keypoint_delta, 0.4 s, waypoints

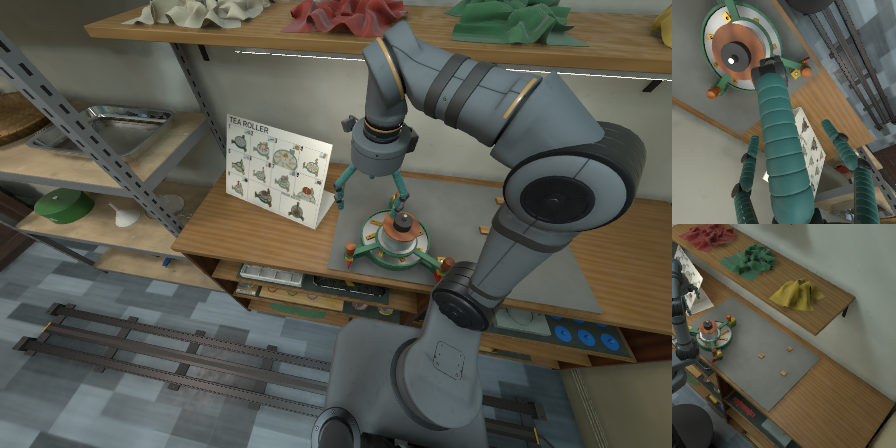R 80 410 375, 1 99 12, -19 12 -97, 128. Base. Camera 675, 0 81 59, 100 0 0

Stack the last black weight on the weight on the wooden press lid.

done
